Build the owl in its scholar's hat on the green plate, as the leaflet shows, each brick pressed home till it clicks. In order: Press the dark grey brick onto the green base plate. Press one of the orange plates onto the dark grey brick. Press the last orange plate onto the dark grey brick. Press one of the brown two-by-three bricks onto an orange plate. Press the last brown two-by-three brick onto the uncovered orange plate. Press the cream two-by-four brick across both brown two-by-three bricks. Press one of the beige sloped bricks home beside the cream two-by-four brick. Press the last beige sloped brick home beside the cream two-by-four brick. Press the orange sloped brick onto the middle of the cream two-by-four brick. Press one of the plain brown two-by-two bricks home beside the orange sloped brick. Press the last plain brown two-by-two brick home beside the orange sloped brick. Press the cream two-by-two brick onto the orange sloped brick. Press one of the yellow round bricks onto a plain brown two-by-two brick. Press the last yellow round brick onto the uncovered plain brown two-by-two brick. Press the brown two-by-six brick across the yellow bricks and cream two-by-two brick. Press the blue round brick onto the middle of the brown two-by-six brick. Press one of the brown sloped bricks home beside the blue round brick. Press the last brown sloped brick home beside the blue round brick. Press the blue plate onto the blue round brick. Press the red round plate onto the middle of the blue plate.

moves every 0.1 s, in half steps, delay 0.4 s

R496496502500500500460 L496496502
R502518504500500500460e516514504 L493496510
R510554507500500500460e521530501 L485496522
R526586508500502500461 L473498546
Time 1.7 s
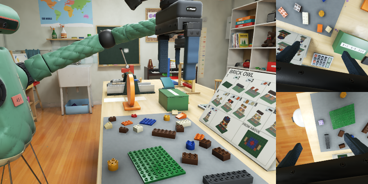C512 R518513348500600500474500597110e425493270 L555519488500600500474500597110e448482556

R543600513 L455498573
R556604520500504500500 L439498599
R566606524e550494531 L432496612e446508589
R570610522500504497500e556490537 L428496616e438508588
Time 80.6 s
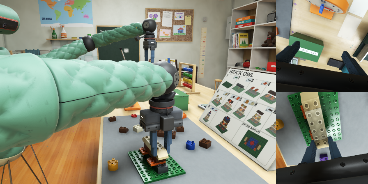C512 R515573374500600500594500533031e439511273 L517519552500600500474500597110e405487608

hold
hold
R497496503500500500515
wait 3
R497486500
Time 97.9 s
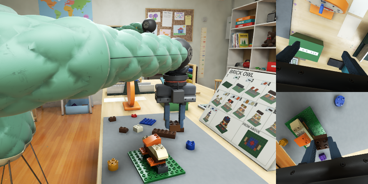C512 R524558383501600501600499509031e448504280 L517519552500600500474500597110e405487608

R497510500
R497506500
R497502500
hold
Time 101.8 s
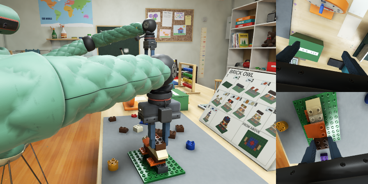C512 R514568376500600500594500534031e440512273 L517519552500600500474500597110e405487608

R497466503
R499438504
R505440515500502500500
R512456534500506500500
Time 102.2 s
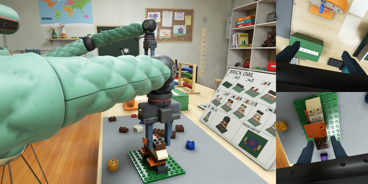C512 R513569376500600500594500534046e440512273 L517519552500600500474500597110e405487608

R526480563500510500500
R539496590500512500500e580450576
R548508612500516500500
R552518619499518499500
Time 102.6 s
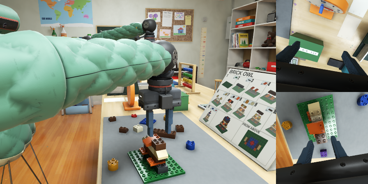C512 R514559378500600500594500533046e441509274 L517519552500600500474500597110e405487608

R554534626501518499500
R554544623501518499500e595482618
R554550623501520499500e591490622
R554550626501520499500e589498632
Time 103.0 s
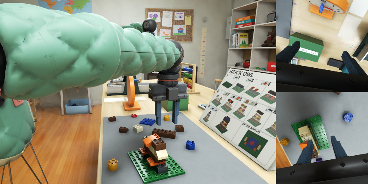C512 R523559397500600500597500523046e454500287 L517519553500600500474500597110e405487608

R551550618501518499500e579510625
R545544604500514497500e568514617
R531530574500510497500e547516587
R518516545501508499500e530514556
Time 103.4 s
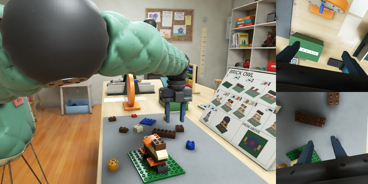C512 R535569423499600500600501510046e473495310 L517519552500600500474500597110e405486608

R509504520
hold
R499498499
hold
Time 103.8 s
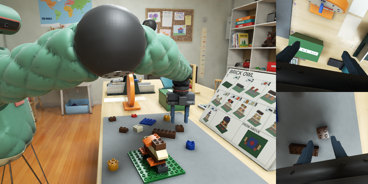C512 R543577442500600499600500500046e485496331 L517519553500600500474500597110e405486608

hold
hold
R498498496
hold
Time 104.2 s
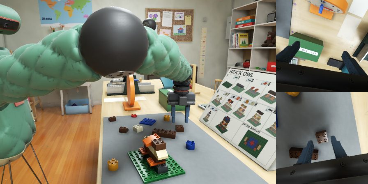C512 R544578444500600500600500499046e486496334 L517519553500600500474500597110e405486609

R498498496
hold
hold
hold
R497516500
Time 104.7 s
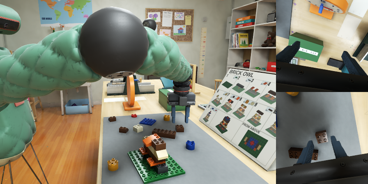C512 R544578444500600500600500499046e486496334 L517519553500600500474500597110e405486609

R497532500500498500500
R497538500
R499530499
R499514499
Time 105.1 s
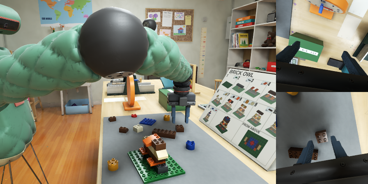C512 R544578444500600500600500499046e486496333 L517519553500600500474500597110e405486609

hold
hold
hold
R499498499500500500460
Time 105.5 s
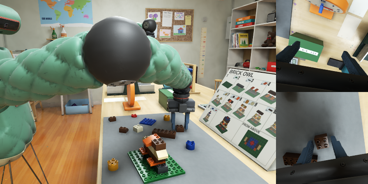C512 R544586444500600500600500500046e487500334 L517519553500600500474500597110e405486609

R499498499500500500460
R499498499500500500460
R497498500500500500465
R497494500
R499480499
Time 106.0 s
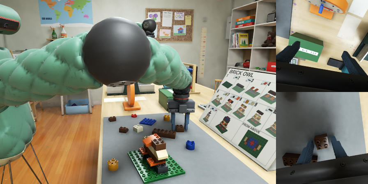C512 R544586444500600500600500500046e487500334 L517519553500600500474500597110e405486609

R497464497
R491454489501498499500
R482450475501496499500e488484483
R466446451500492500500
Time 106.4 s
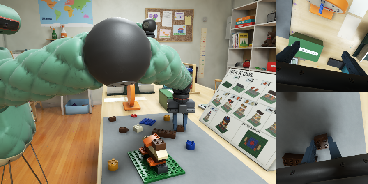C512 R544586444500600500600500500031e488500334 L517519553500600500474500597110e405486609

R449446429499488501500
R440448412500484500500
R434448404500482500500e446498412
R431450404499482501500e441502414
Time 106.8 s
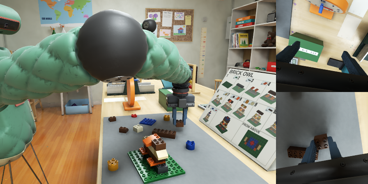C512 R543578441500600500600500501031e485497330 L517519553500600500474500597110e405486609

R431454404499482501500e439510414
R431462404499482501500e436518414
R431468404500482503500e434524418
R436478408500482503500e436530425
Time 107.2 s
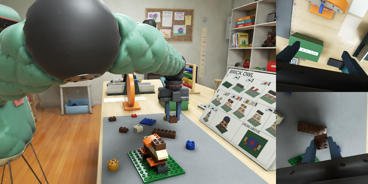C512 R531568425501600501599499512031e474494312 L517519553500600500474500597110e405486609

R443486421499484501500e443530438
R458496443499488501500
R471502464
R487508485
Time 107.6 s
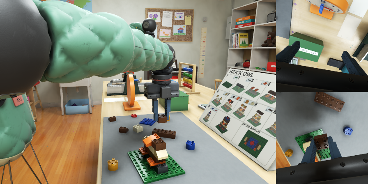C512 R517560405501600500597499525031e459497292 L517519553500600500474500597110e405486608

R496510496
R499508501499498499500
R497506500
hold
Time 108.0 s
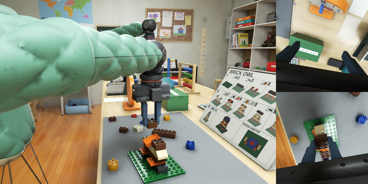C512 R509559393500600501595500533031e448503281 L517519552500600500474500597110e405487608

hold
hold
hold
hold
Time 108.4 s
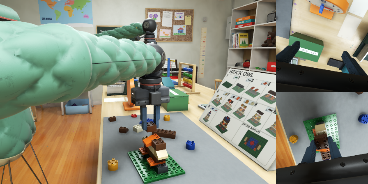C512 R508561391500600500594500534031e447504280 L517519553500600500474500597110e405487608

hold
R497496506
hold
hold
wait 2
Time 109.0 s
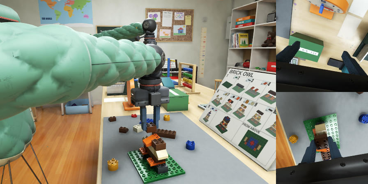C512 R508562391500600500594500534031e447504280 L517519553500600500474500597110e405487608

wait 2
R497508500
R499518499
R499522499
R499518499
R497514500
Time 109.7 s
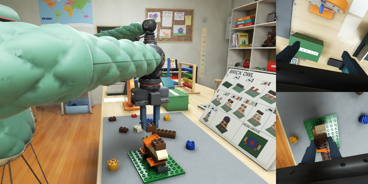C512 R508562392500600500594500534031e448504280 L517519552500600500474500597110e405487608

R497510500
R497508503
R497508503
R499512501
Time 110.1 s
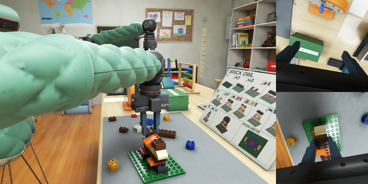C512 R508566391500600500594500534031e448506280 L517519552500600500474500597110e405487608

R499514501e510496510
R499514501
hold
R499506501
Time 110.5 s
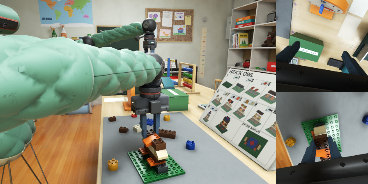C512 R508568391501600500594500533031e448507280 L517519552500600500474500597110e405487608

R499498501
hold
R496496502
R496496502
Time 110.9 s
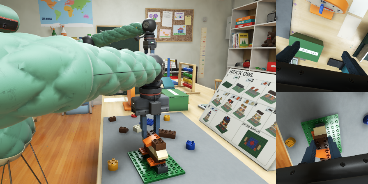C512 R508568391500600500594500534031e448506280 L517519553500600500474500597110e405487608

hold
R497496500500500500515
hold
hold
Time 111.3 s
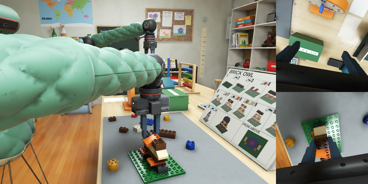C512 R508568391500600500594500534031e448506280 L517519553500600500474500597110e405487608

R497496503
R497492503
R499468501
R497444503
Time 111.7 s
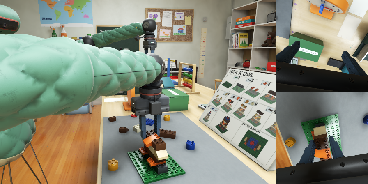C512 R508568391500600500594500534037e448506280 L517519553500600500474500597110e405487608

R496444516500498500500
R491468533500496500500
R487492563500490500500e543470544
R482510588500486500500e561466564
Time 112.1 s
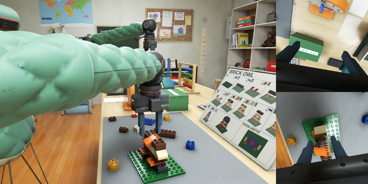C512 R508566391500600500594500534046e448506280 L517519552500600500474500597110e405487608

R479526609500482500500e575470580
R476540618500482500500e581478591
R475548622500480500500e586484604
R473552621500480500500e583490607
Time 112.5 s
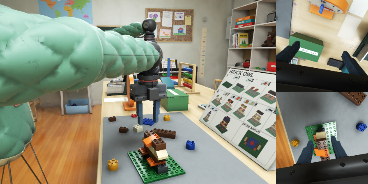C512 R507559398500600500593500537046e451501284 L517519552500600500474500597110e405487608

R476548612501482499500e575496604
R478544601503484500500e566502599
R485530574503488500500
R490518548
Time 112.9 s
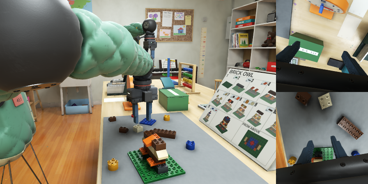C512 R502569425500600499586501550046e467495302 L517519553500600500474500597110e405487608

R495508520501498499500
hold
hold
hold
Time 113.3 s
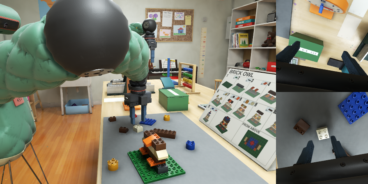C512 R498577443500600500581500559046e479494320 L517519553500600500474500597110e405486608

hold
hold
R500496497
hold
R498498496
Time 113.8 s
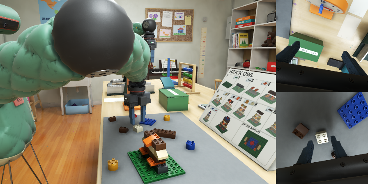C512 R498578445500600500580500559046e481494323 L517519553500600500474500597110e405486609

hold
R499498499
hold
R499506501
R499524501
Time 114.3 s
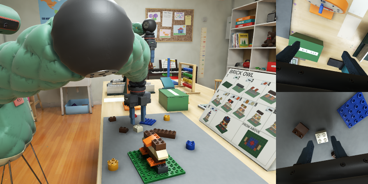C512 R498578445500600500580500559046e480494323 L517519553500600500474500597110e405486609

R497536500
R499536499
R499522499
R499510499
hold
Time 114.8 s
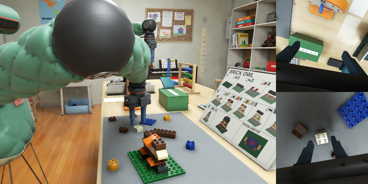C512 R498579445500600500580500559046e481496323 L517519553500600500474500597110e405486608

hold
hold
R497498500500500500460
R497498500500500500460
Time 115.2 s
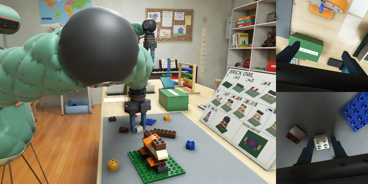C512 R499586445500600500580500559046e482498324 L517519553500600500474500597110e405486608

R499496499500498500460
R499496499500500500467
R499496499500500500500
hold
R499484499e502494507
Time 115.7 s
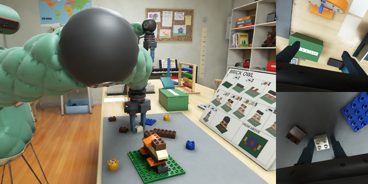C512 R498586445500600500580500559033e482498324 L517519553500600500474500597110e405486608

R499460499e497482506
R500436492500502500500e490478496
R502426477500504500500e481480479
R509426447500506500500e468486455
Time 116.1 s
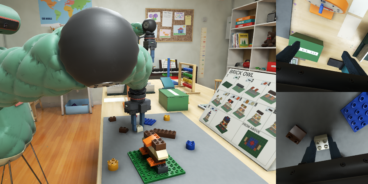C512 R498586445500600500580500560031e482498324 L517519553500600500474500597110e405486608

R516426413500512500500e452494426
R520434386500516500500e440508409
R525440366500518500500e428518398
R525454361499520501500e427528403
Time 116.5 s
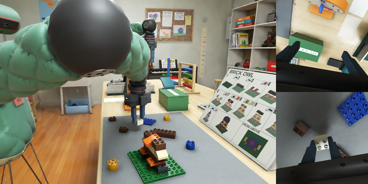C512 R499577444500600500581500559031e479493321 L517519553500600500474500597110e405487608

R526468359499520501500e427536408
R527484365497520500500e432542418
R525496375497518500500e440542435
R520502400499514499500e454536453
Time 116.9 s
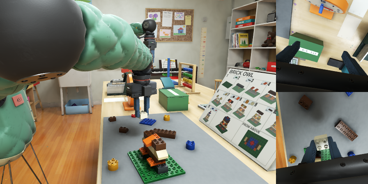C512 R503562421500600501586499550031e465494301 L517519553500600500474500597110e405487608

R513506432499510499500
R505506463497506500500
R502504486
R500504500
